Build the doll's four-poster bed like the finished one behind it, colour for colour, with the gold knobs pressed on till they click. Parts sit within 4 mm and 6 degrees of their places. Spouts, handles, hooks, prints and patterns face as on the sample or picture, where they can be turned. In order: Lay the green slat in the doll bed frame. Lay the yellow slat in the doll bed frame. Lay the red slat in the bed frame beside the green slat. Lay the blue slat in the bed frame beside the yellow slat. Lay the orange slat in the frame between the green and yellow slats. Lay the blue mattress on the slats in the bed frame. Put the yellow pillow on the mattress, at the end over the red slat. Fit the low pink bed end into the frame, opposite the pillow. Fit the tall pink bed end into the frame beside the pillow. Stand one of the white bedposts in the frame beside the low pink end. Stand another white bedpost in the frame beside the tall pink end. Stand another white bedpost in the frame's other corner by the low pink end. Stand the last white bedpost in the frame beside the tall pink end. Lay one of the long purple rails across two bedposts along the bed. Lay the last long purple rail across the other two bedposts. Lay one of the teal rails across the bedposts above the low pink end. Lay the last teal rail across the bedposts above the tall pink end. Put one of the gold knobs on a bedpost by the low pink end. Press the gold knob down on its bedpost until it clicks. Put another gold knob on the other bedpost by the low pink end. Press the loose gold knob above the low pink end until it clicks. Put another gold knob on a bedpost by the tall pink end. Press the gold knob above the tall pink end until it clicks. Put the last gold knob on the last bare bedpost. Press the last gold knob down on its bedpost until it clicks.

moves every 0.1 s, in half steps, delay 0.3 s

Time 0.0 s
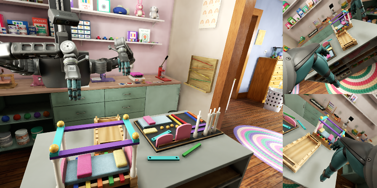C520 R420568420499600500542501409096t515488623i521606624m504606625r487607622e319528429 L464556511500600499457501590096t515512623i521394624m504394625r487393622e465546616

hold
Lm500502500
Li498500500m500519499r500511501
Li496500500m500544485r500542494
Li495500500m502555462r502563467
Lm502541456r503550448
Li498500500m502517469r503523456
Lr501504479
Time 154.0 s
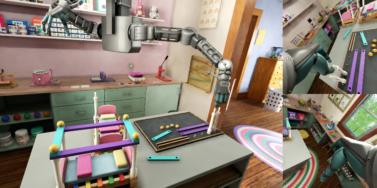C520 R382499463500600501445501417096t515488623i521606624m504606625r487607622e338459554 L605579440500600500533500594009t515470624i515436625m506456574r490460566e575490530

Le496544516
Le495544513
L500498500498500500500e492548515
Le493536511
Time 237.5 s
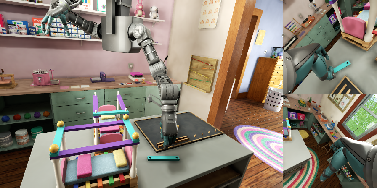C520 R382499463500600501445501417096t515488623i521606624m504606625r487607622e338459554 L527608383498599514491486599015t517474607i517432608m506457574r490460566e523547490

L500516500500500500500
hold
L500500498
hold
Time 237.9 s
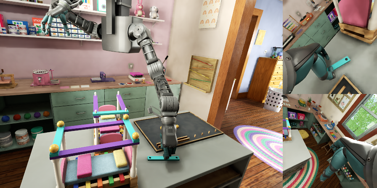C520 R382499463500600501445501417096t515488623i521606624m504606625r487607622e338459554 L528620383499599515491485598015t517474607i517432608m506457574r490460566e520546487

hold
hold
L500508502
L499516504500502500500
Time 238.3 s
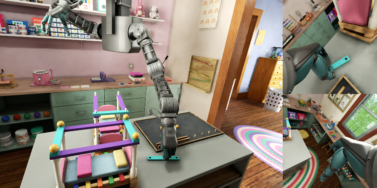C520 R382499463500600501445501417096t515488623i521606624m504606625r487607622e338459554 L528620383498599515491485598015t517474607i517432608m506457574r490460566e519546486

L497520503
L498520501
L500520500
L500520500
L500518500
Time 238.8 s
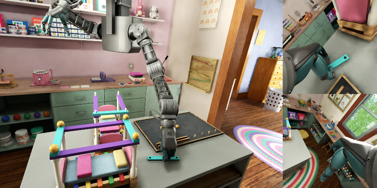C520 R382499463500600501445501417096t515488623i521606624m504606625r487607622e338459554 L528623383499599514492485599015t517474607i517432608m506457574r490460566e519545486

L500518500
L499510494
L500504490
L500502492490500500500
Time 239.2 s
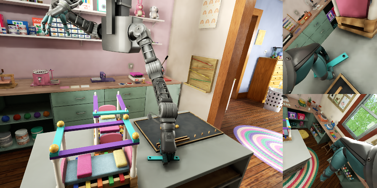C520 R382499463500600501445501417096t515488623i521606624m504606625r487607622e338459554 L528628383499599515492485599015t517474607i517432608m506457574r490460566e517544484

L501502496480500499500
L499506504476500498500
L498502500478500499500
L500500500486500499500
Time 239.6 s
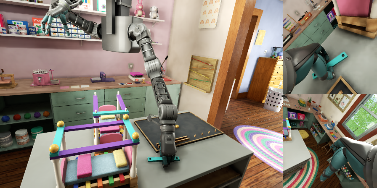C520 R382499463500600501445500417096t515488623i521606624m504606625r487607622e338459554 L528629381499599511492488599015t517474607i517432608m506457574r490460566e516543482

hold
hold
hold
Lt500498499i500502499
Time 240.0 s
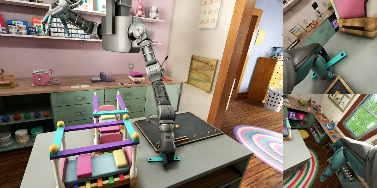C520 R382499463500600501445501417096t515488623i521606624m504606625r487607622e338459554 L528629381500600497491503600015t517474607i517432608m506457574r490460566e518550491

Lt500496499i500504499m500500497r500499498
Lt500495500i500505500m500499500r500499500
Lm500500501r500500501
Li500504501
Lt500503500i501505500
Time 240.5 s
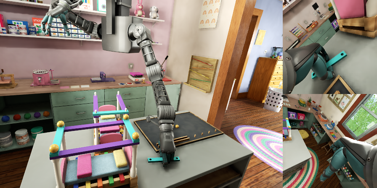C520 R382499463500600501445501417096t515488623i521606624m504606625r487607622e338459554 L528629381500600496491504600012t517473606i517433607m506457574r490460565e518550491

L500502500t500501499i500502499r500500499
Lt500498498i500502498m500500497r500500497
Lt500495498
Lt501495499i501503499m500500497r500500497
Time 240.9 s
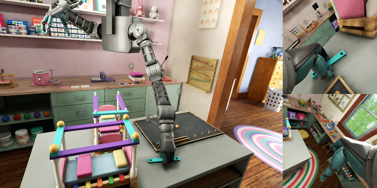C520 R382499463500600501445501417096t515488623i521606624m504606625r487607622e338459554 L528629381500600496491504600008t517470607i518438608m506457574r490460566e518550491

Li501504499m500500497r500500497
Li501505499m500500497r500500497
Lt500496499m500500497r500500497
L500490500m500500497r500500497
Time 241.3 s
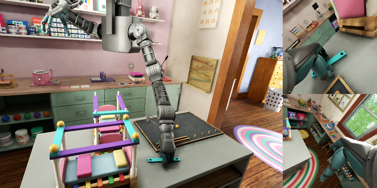C520 R382499463500600501445501417096t515488623i521606624m504606625r487607622e338459554 L528630381500600496491504600007t517469606i518438607m506457571r490460563e518550491

L500472502
L500448500m500500497r500499498
L500428500
L497412503
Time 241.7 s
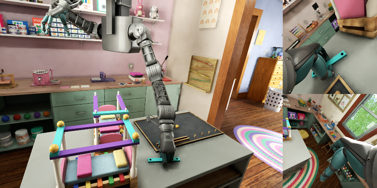C520 R382499463500600501445501417096t515488623i521606624m504606625r487607622e338459554 L528629381500600496491503600007t518469607i518438608m507457568r490460559e519550491

L493402511m500499498r500499499
L487400522
L479402536500498500500
L469412552500496500500t501496498m500499499r499499499
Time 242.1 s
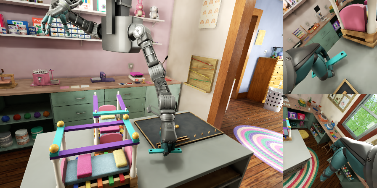C520 R382499463500600501445501417096t515488623i521606624m504606625r487607622e338459554 L528614381500600496491504600007t518469607i518438608m507457565r490459557e524552496

L458426564502494500500
L452440575502494500500
L448450580500494502500
L443458583500494502500
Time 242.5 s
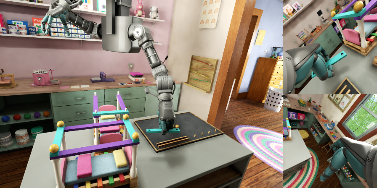C520 R382499463500600501445501417096t515488623i521606624m504606625r487607622e338459554 L523593389500600496490504599007t518469607i518438608m507455563r490458556e530554505

L438460582502494500500
L433462577502494500500
L428464571502494500500
L420468568502494500500
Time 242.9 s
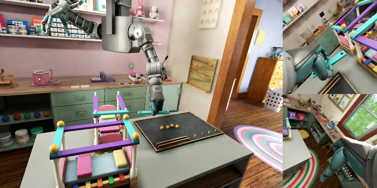C520 R382499463500600501445501417096t515488623i521606624m504606625r487607622e338459554 L512581406500600495485505599007t518469607i518438608m506455563r489457556e530559517

L414470562500494500500
L409472555500494500500
L405474545502494500500
L401478538502494500500e455510475
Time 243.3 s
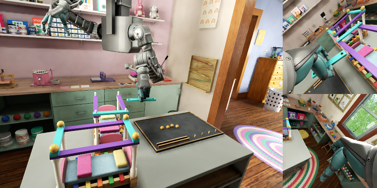C520 R382499463500600501445501417096t515488623i521606624m504606625r487607622e338459554 L497573422501600496480504598007t518469607i518438608m506455563r489457556e526563524

L399480536500494500500e450508470
L402486532500494500500e443508472
L405490529500494500500e440506476
L418500524500494500500e448504484
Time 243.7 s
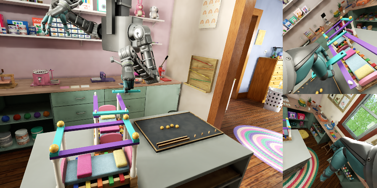C520 R382499463500600501445501417096t515488623i521606624m504606625r487607622e338459554 L476567432501600496476504597007t518469607i518438608m506455563r489457556e517566522

L440512519
L462520514501498502500
L484524507
L498520501
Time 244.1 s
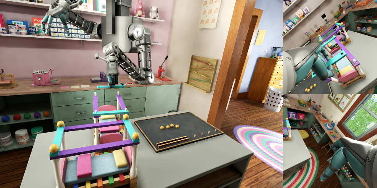C520 R382499463500600501445500417096t515488623i521606624m504606625r487607622e338459554 L456565439502600495471505596007t518469607i518438608m506455563r489457556e505567517

hold
L500502498
hold
L500500500
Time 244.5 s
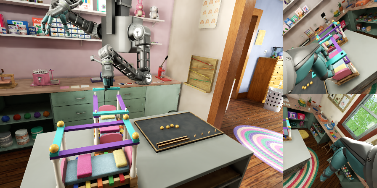C520 R382499463500600501445501417096t515488623i521606624m504606625r487607622e338459554 L451569440501600496470504595007t518469607i518438608m506455563r489457556e503568519

hold
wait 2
L500502500500504498500
L502504500500508498500
L502504500
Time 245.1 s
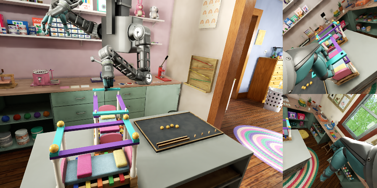C520 R382499463500600501445501417096t515488623i521606624m504606625r487607622e338459554 L451570440501600496470504595007t518469607i518438608m506455563r489457556e503568519

L502502500500506500500
L500502500
L502502500500504500500
hold
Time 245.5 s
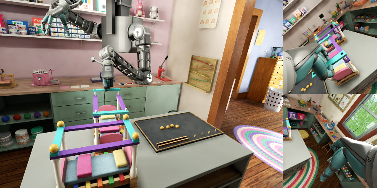C520 R382499463500600501445501417096t515488623i521606624m504606625r487607622e338459554 L451570440501600496473504596007t518469607i518438608m506455563r489457556e504568519

L500500500
hold
hold
hold
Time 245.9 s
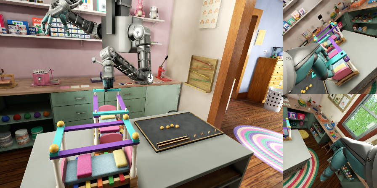C520 R382499463500600501445501417096t515488623i521606624m504606625r487607622e338459554 L451571441501600496476504597007t518469607i518438608m506455563r489457556e505568520

hold
L500504500
L500506500500498500500
L500506500
L498506500
L500508500
L500506500
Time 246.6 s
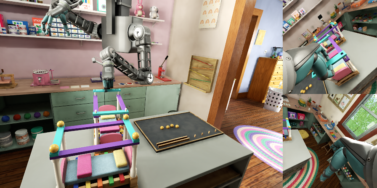C520 R382499463500600501445501417096t515488623i521606624m504606625r487607622e338459554 L451572440501600496476504597007t518469607i518438608m506455563r489457556e505568520

L500504500
hold
hold
hold
